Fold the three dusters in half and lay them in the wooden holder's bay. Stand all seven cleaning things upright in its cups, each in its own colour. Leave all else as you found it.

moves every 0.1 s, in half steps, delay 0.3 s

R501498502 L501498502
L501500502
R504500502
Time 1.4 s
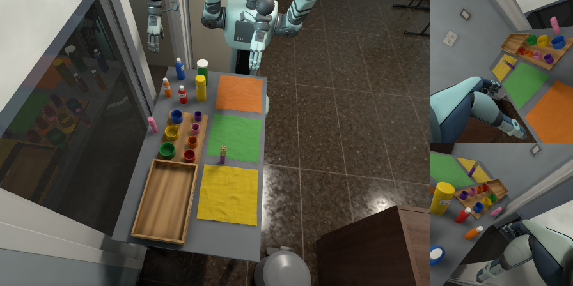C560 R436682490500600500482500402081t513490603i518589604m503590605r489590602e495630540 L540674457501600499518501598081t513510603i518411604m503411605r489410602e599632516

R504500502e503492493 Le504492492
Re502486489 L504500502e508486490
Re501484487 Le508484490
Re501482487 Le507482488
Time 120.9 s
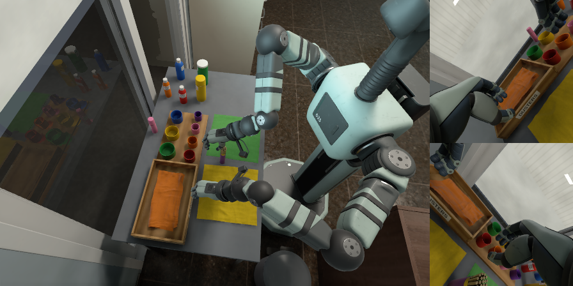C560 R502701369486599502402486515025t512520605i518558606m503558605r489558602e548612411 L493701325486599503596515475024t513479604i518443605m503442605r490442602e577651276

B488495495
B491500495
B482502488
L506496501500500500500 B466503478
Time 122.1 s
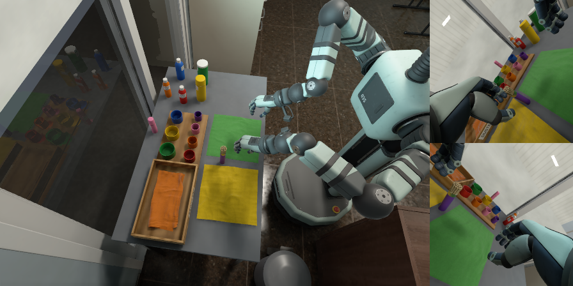C560 R550701406486599505407486534025t512520605i518558606m503558605r489558602e603612437 L532701365487599506589514456024t513479604i518443605m503442605r490442602e604651299

hold
hold
hold
hold
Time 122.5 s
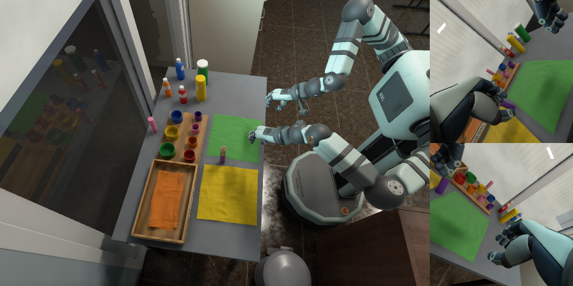C560 R562701412487599505409486539025t512520605i518558606m503558605r489558602e614613440 L542701372487599506586514452024t513479604i518443605m503442605r490442602e609652302

R511492502500500500500
hold
hold
hold
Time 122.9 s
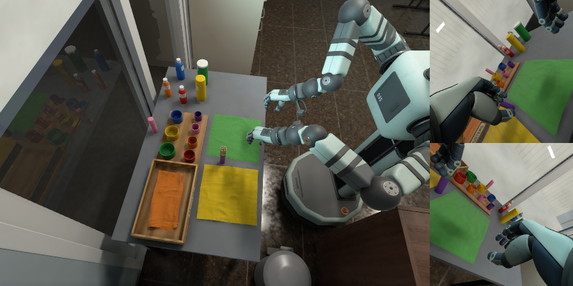C560 R560702412487599505409486539025t512520605i518558606m503558605r489558602e613612440 L541702371488599507586514452024t513479604i518443605m503442605r490442602e609651302

hold
hold
R502506503499496498500t500497500i500503500m500503500r500503500 L506506501499498498500t500503500i500496500m500496500r500497500
R500516507498492497500t500494500i500506500m500507500r500507500 L508516502498494497500t500507500i500492500m500493500r500493500
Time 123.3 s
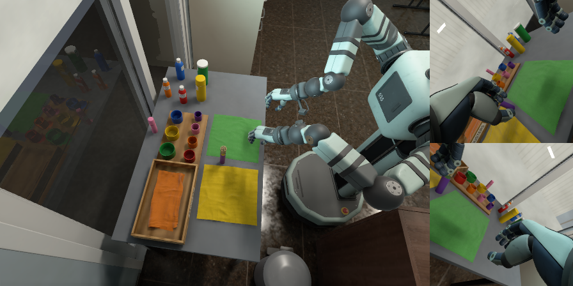C560 R561701412488599506409487539025t512520605i518558606m503558605r489558602e613612440 L541701372487599507586514452024t513479604i518443605m503442605r490442602e609651302

R495532513498488494500t500491500i500509500m500509500r500509500 L509534503497490492500t500510500i500490500m500490500r500490500
R491546516499482491500t500490500i500510500m500510500r500510500 L511546505496486491500t500510500i500491500m500490500r500490500
R490554517498478489500 L511556505495484489500i500494500
R490556517497478488500 L512558504495482489500m500497500
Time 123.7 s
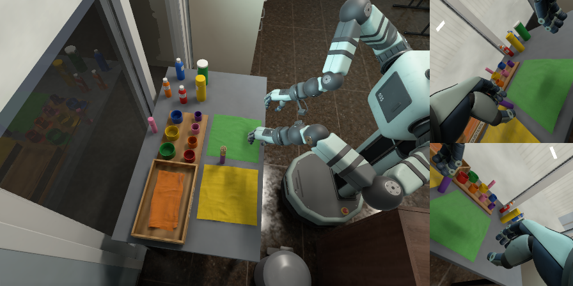C560 R561704412489599504407488535033t512517605i518562606m503562605r489563602e612614443 L542704371489599505588512454034t512484605i518437605m503437605r490437603e608652303

R490558517495476489500 L516560502495482489500
R490558517496476491500 L516560502495482489500e488530525
R490560517498476489500 L513560501495484489500e489534527
R490560514498478489500 L509560503496488491500
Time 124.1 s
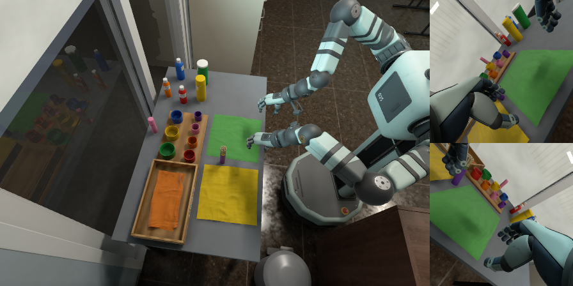C560 R558716415497600502402497520049t512508605i518570606m503570605r489571602e608621451 L544716372497600501594503465050t512492605i518430605m503429605r490429603e606656308

R495562511497488492500 L506558501498492494500
R501558504499496498500 L504552499
R503544501 L504538499
R503530498 L504524499
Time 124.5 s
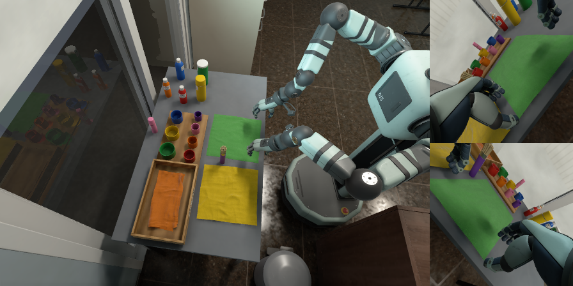C560 R556729419505600500400505504050t512508605i518571606m503571605r489571602e604630456 L546730372505600499597495475050t512492605i518430605m503429605r490429603e604662312

R503514501 L503510501
R503504501
hold
hold
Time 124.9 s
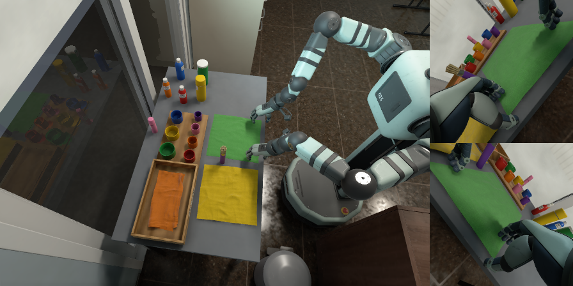C560 R556738419505600500400505503050t512508605i518571606m503571605r489571602e603635455 L547738372505600499597494476050t512492605i518430605m503429605r490429603e604665313

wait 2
L502498499
R500496500
L502498499
R502498499
hold
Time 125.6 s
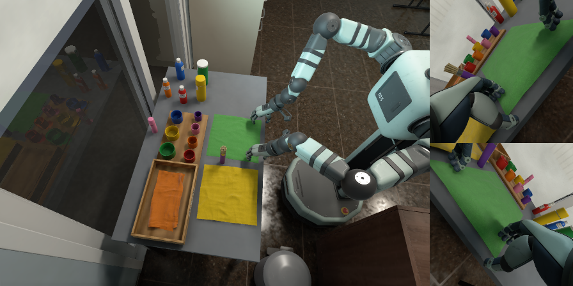C560 R556738419505600500400505503050t512508605i518571606m503571605r489571602e603635455 L547738372505600499597495476050t512492605i518430605m503429605r490429603e604665313

hold
R503502501 L503502501
R503506501 L503506501
R501508502 L503510501
R501506502 L503508501
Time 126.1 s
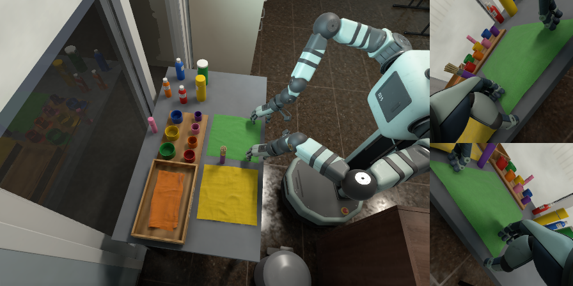C560 R555738418505600500400505503050t512508605i518571606m503571605r489571602e602635455 L546738372505600499597495476050t512492605i518430605m503429605r490429603e604665313

R503504501 L502506499
R503504501 L502504499
R503504501 L503504501
R503504501 L503504501
